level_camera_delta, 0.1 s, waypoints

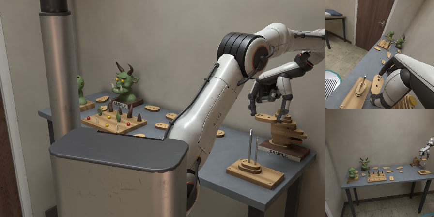R 345 443 1142, -16 97 -18, -75 0 66, 49, tips 21 16 176, 21 111 178, 9 63 92, -15 60 81, -31 59 74. Base. Camera 1513, 0 35 94, 100 1 0

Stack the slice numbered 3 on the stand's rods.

R478502480500500500485t500508500i500494500m500499501r500500500l501500500 B500499500
